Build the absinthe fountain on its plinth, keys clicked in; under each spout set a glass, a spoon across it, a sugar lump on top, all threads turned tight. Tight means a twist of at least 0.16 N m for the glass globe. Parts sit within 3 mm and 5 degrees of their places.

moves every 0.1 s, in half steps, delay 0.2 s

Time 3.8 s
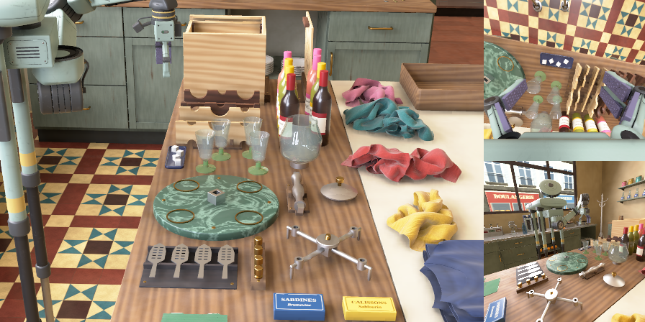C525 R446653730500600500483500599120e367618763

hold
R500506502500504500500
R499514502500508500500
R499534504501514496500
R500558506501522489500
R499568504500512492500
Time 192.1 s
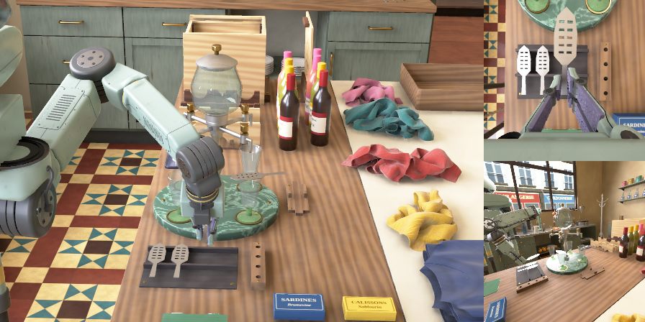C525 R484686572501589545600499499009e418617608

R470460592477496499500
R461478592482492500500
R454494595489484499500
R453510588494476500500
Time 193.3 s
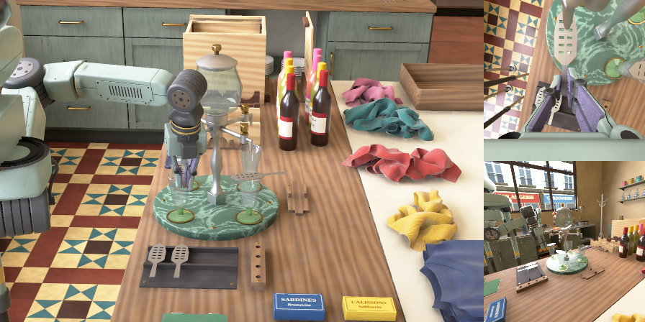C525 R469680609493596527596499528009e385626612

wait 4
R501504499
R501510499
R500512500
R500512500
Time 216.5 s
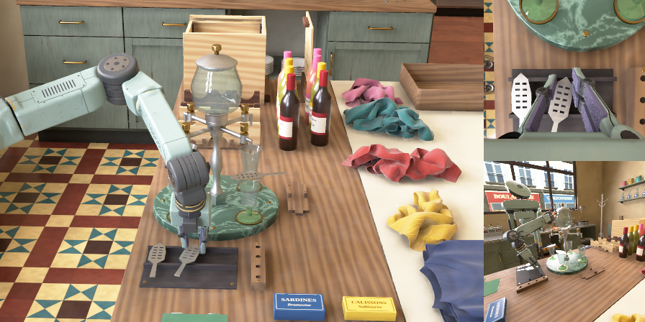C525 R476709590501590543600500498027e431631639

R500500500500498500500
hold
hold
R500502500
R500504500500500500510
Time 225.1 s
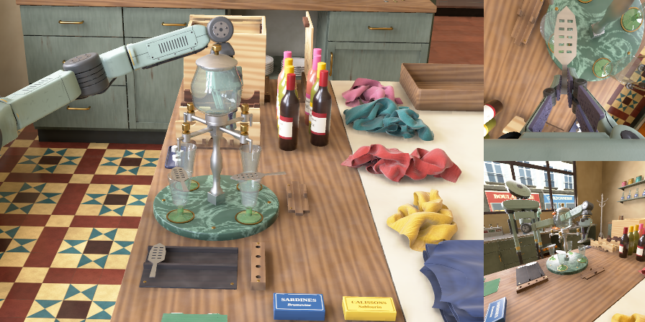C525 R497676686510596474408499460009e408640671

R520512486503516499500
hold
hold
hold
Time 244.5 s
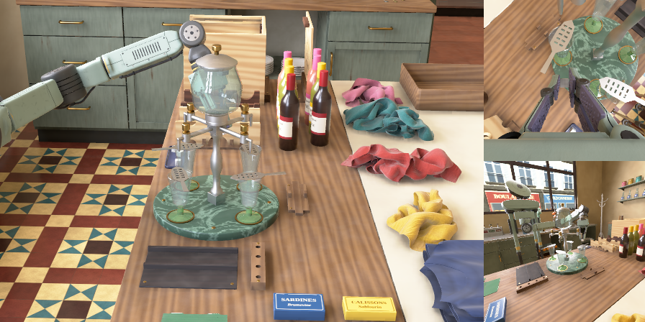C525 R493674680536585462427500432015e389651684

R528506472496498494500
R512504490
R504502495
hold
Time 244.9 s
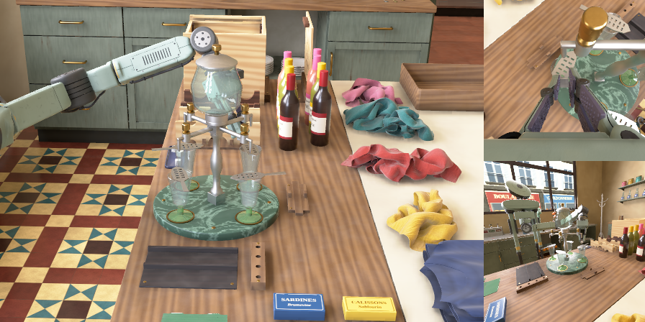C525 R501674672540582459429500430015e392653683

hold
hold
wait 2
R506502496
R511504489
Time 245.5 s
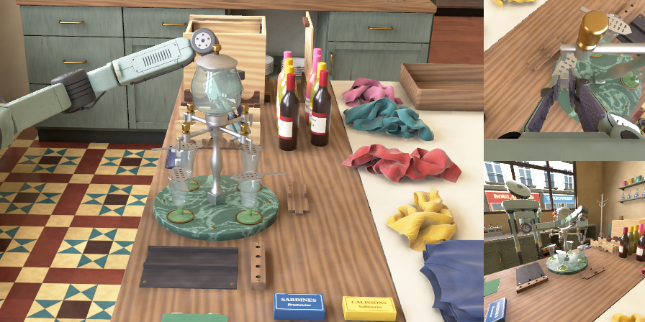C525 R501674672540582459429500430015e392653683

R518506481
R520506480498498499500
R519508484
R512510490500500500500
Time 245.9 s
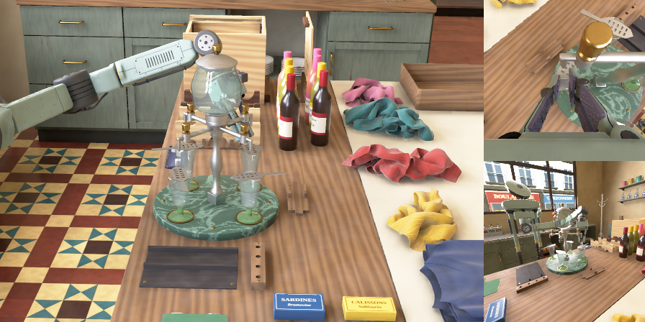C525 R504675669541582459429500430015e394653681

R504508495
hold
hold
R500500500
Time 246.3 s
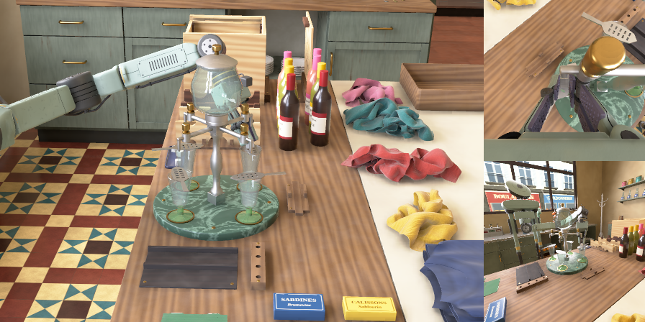C525 R506677668541582459429500430015e396654681

R500500500500500500506
hold
hold
hold
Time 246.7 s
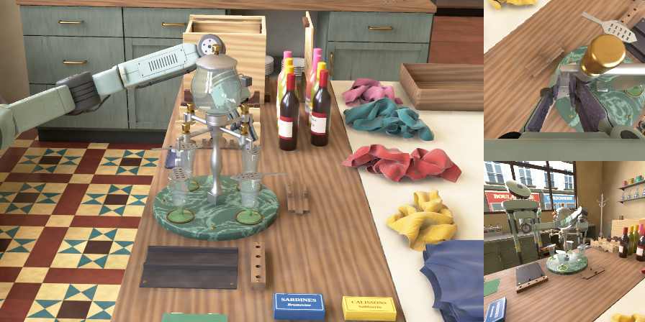C525 R506677668541582459429500430022e396654681

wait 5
R493494508
R480488520
R459480540500498500500
R444478558
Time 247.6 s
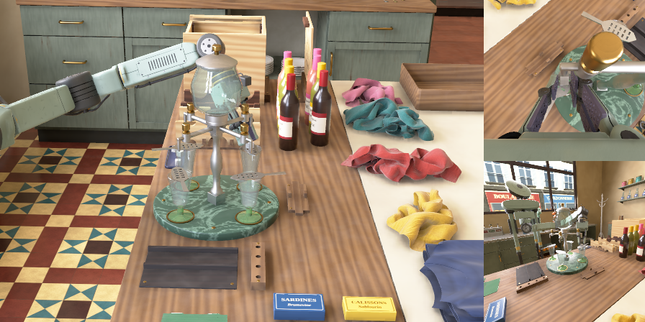C525 R504676669541582459429500430022e394654682

R431488574501496503500
R425502581502492505504
R426516581504486506500e438512523
R428526584505482508500e437514519
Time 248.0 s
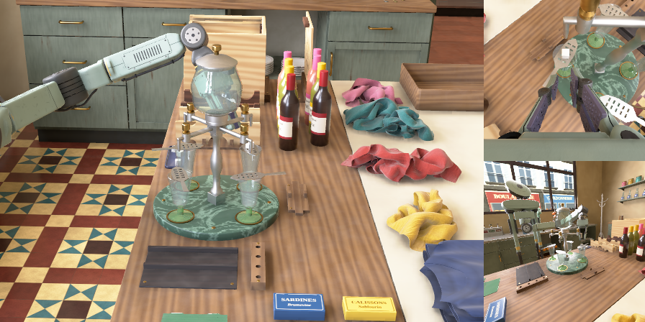C525 R490673684541583462432500427022e383653687

R430534583507480509500
R430540583507480509500
R430546578505484508500
R433550575505486508500
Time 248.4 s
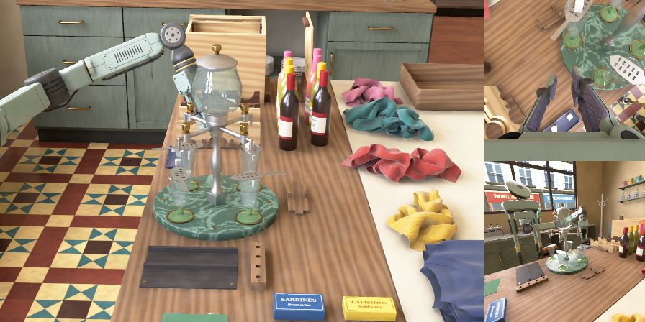C525 R475680701541587471443500418026e369656690

R434554573505488508500
R433556571505490508500
R437556566504492506500
R444554558504492506500
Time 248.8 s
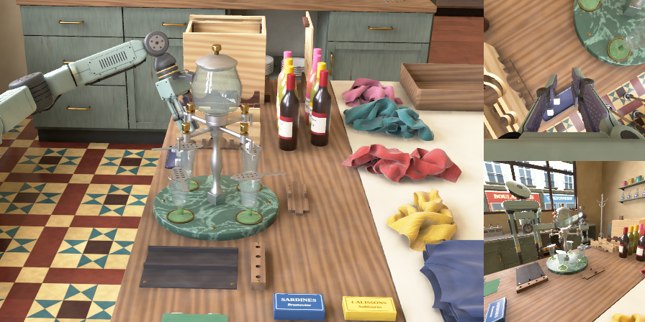C525 R461691716538590478450500413026e359660692

R461542541503494508500
R478528524503496508500
R491516512
hold
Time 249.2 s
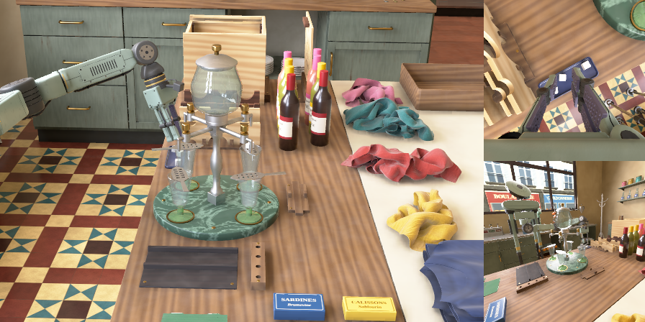C525 R452700726535592481454500411026e355662692

hold
R501498498
hold
hold
hold
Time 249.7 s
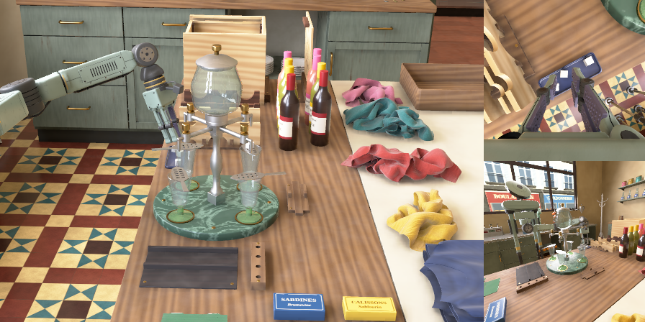C525 R452701726535592482454500411026e355663692

hold
R505508498
R510516495500502500500
R516530491500504500500
R516540491500504500500
R513538494
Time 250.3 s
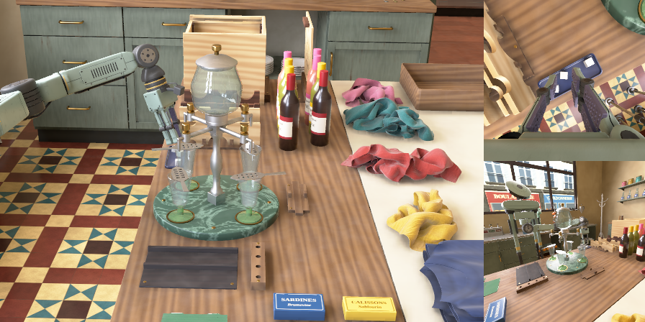C525 R453703725535592482453500412026e356664691

R507526498
R503512499
hold
hold
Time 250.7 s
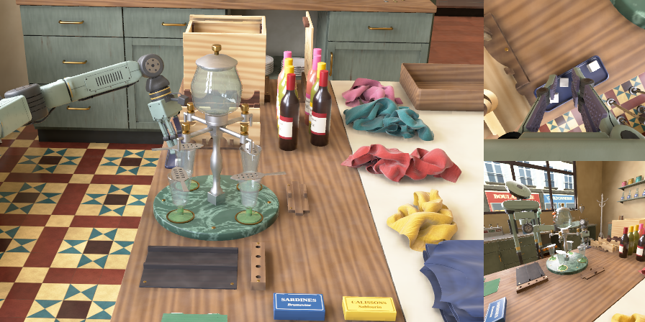C525 R456709724534592481452500412026e357667691

R500500500500500500488
hold
hold
hold
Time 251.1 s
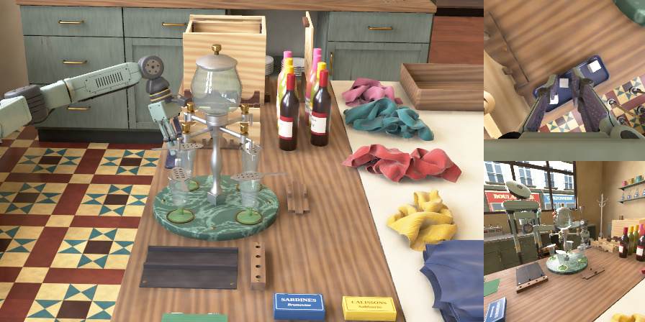C525 R456710724534592481452500412018e357667691

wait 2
R500486500
R497474497
R481464476502492501500
R465464452501482503500
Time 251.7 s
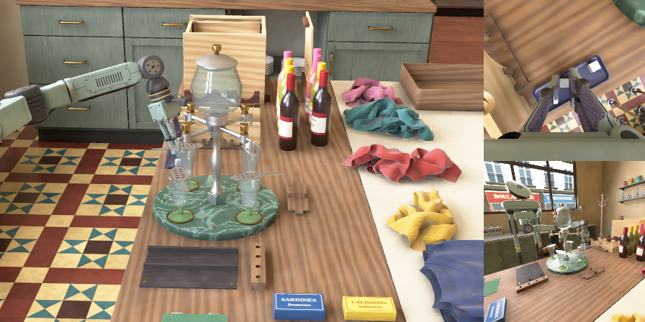C525 R456708724534592481452500412016e357666691

R449466431501472503500
R445468415500468504500e417506492
R446472407500468504500e421500489
R449472404500470504500e431494489
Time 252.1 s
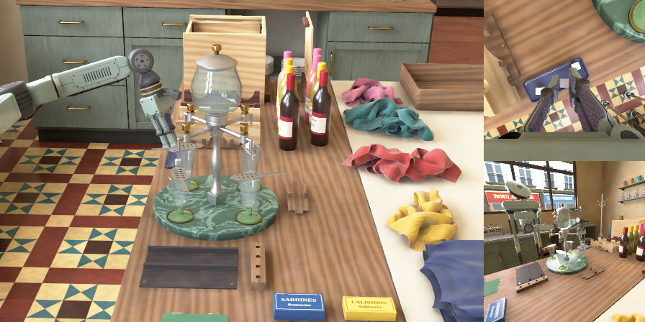C525 R448701713535593488466501406016e341665691

R452474401498472506500e448488491
R458470401498474506500e458486493
R464468399499478504500
R468468394499482504500
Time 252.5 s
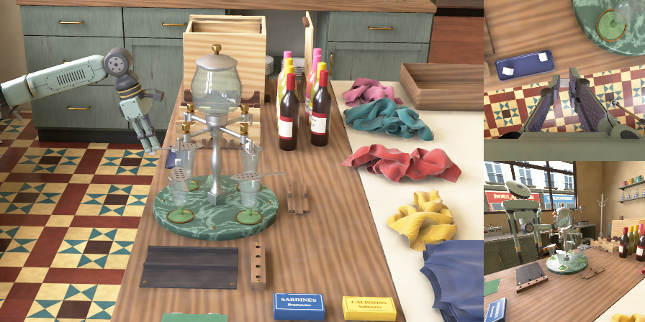C525 R438695693534594496486501401016e329663689

R474468394499484504500
R481470392497486503500
R490468391497490501500
R497468394498492499500
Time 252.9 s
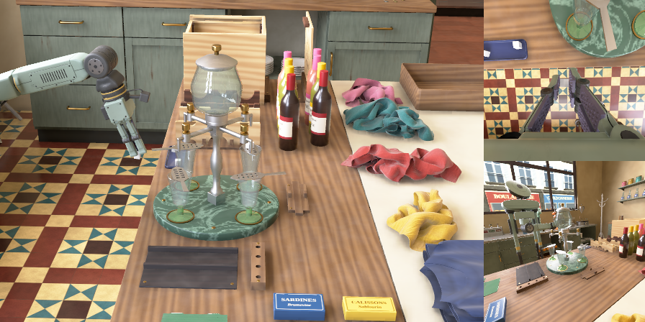C525 R431688671533594501500501400016e328657689

R507466391498494499500
R517468393498496499500
R529468395499496497500
R538470399500496496500
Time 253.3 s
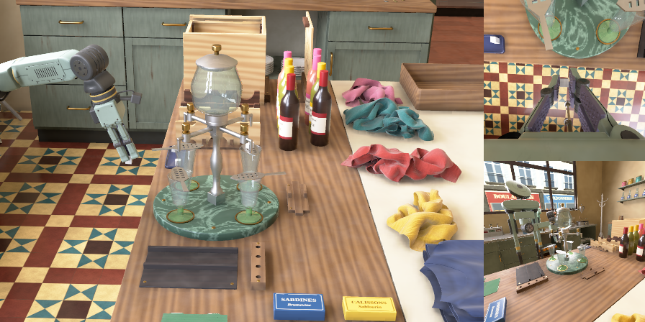C525 R431681649533594503506501400016e338647691

R550470401498496493500
R562472410498496493500e616450486
R574474419499492491500
R583478429500490489500
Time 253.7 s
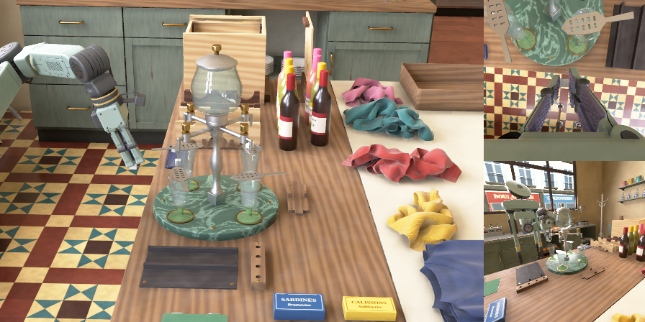C525 R440675628536593504509500400016e361635690

R591480440501486487500
R599484452501480485500
R606492468503474486500
R610496480503468486500e591476445
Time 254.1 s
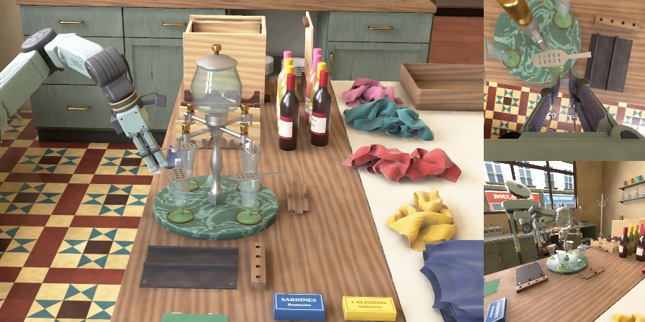C525 R458670613542590508518500402016e384625681

R602500496505466487500e588512454
R595504508505464487500e581522456
R589510519504462489500
R584514527505460491500
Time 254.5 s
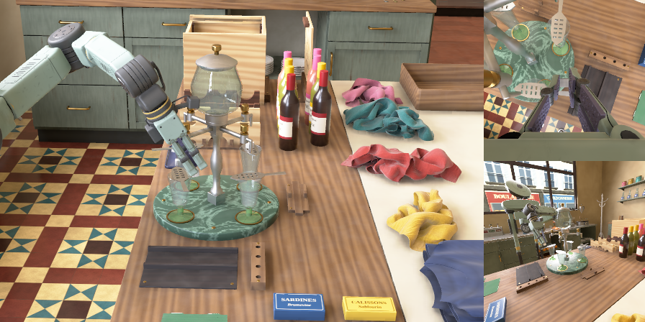C525 R480669610546586521540500408016e402624671

R572516536505462493500
R558518539505468493500
R541516533504476495500
R527512525503484497500
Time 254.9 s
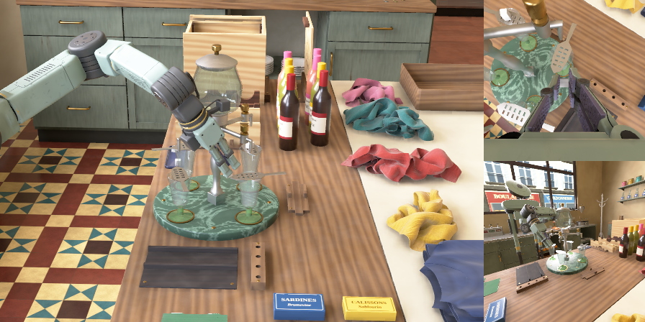C525 R496672615543583535563500422016e413624662

R511506515
R502502507500498500500
hold
hold
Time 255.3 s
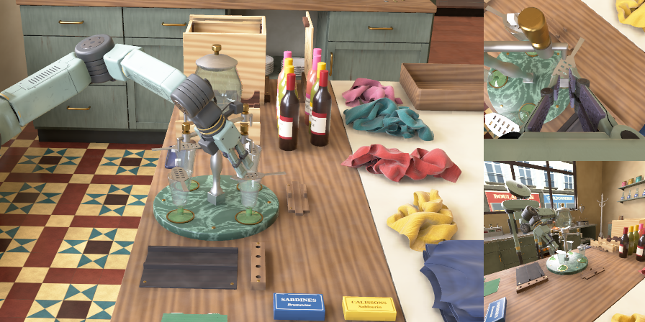C525 R501674619541582541570500429016e414625660

hold
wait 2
R505502504
R510502508
R513504511
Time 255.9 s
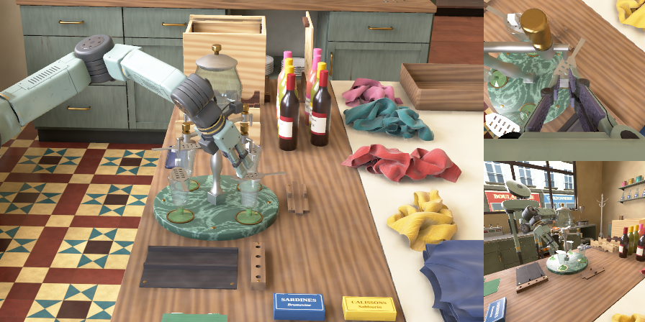C525 R501674619541582541570500429016e414625661

R514504514
R517504517
R517504517
R513508511
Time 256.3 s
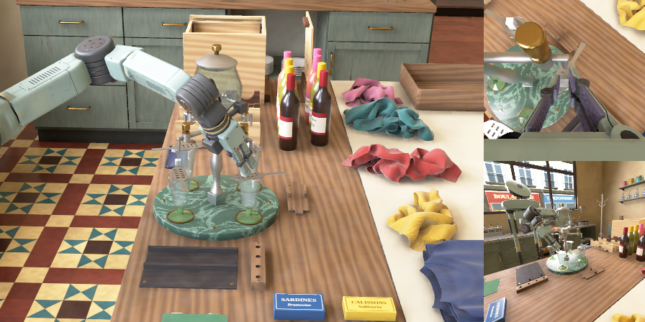C525 R504675622540582541571500429016e415626661

R507510505
hold
hold
R500504500500500500506
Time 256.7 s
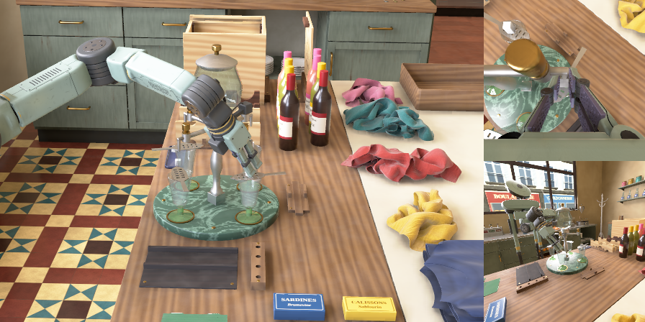C525 R506676624541582541570500429016e415627661

hold
hold
hold
hold
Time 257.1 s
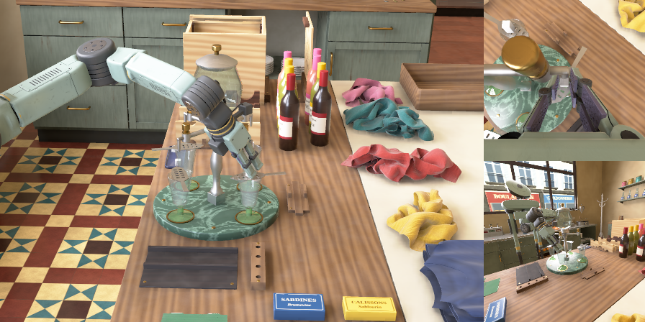C525 R506677624541582541570500429022e415627661

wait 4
R490494492
R477488481
R453480465497498501500
R430478454494494504500
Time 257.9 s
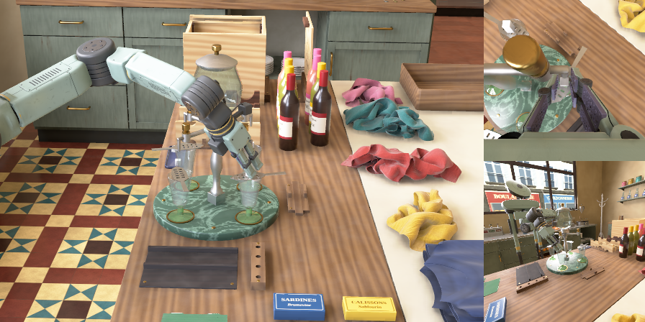C525 R504676623541582540570500429022e415626661

R408478455491492507500
R396480463489494511504
R388482473489496513500
R388484485489494511500
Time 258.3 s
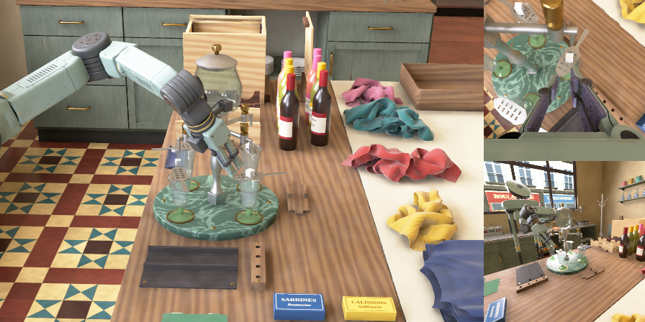C525 R489672614537585538573499432022e411622663

R387488500489494511500
R385490514492492510500e443502545
R388492535493490508500e432510549
R397494551493490508500e416508552
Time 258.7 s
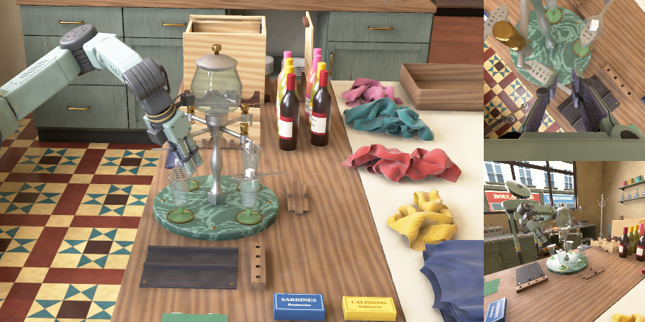C525 R465668612530590533575499434026e400621671

R408500568495490507500e389488550
R418506580496490505500e380496546
R433510592499488504500
R448514602499490504500e378518535
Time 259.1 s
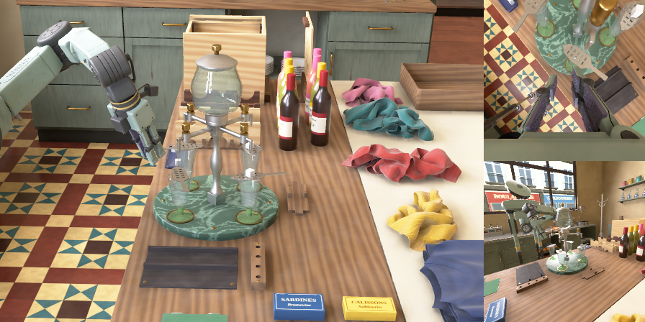C525 R444668623525592531579499439026e378621682

R461518609499490502500e374508521
R470520613502490501500
R482524611502492501500
R492528612502494501500
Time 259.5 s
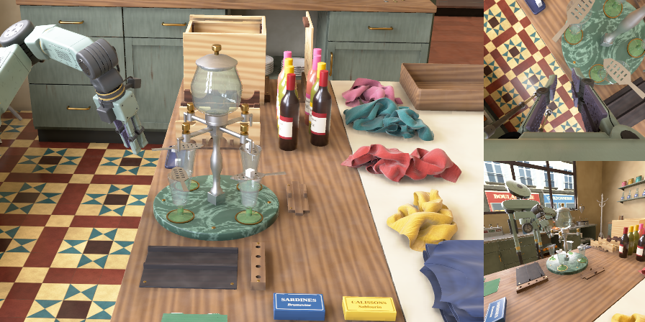C525 R434671645522592532584499445026e353625687

R499528611502494501500
R505530611503496499500
R511534611503496499500
R516534611503496499500
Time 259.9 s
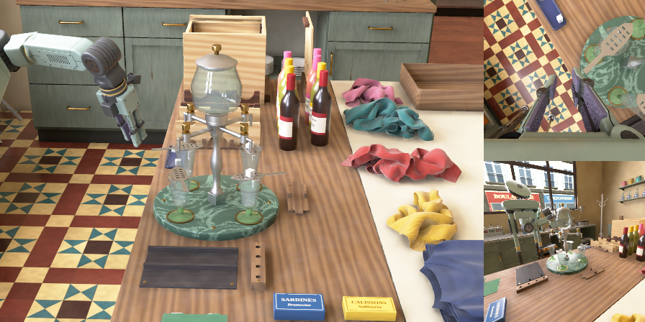C525 R433676668520592533586500449026e340634689

R519534608
R524536605503498499500
R529540605
R535542605501498498500
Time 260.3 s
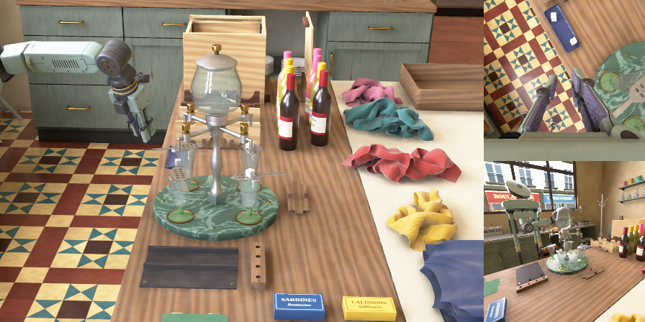C525 R436684691519592534587500451026e337640690

R536542601501498498500
R539542600503498499500
R540542592502496501500
R538540581500494500500
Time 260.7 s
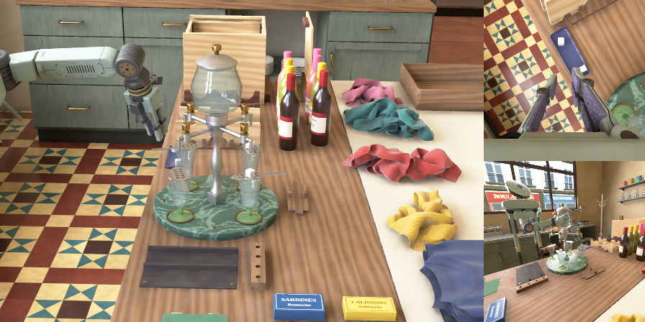C525 R442692713519592535588500452026e342646691

R530530556500492500500
R520522533501490498500
R510508512
hold
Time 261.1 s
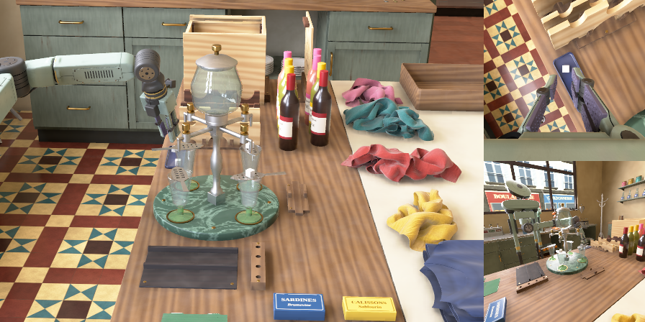C525 R449700728516592535590500457026e350649692

hold
hold
hold
hold
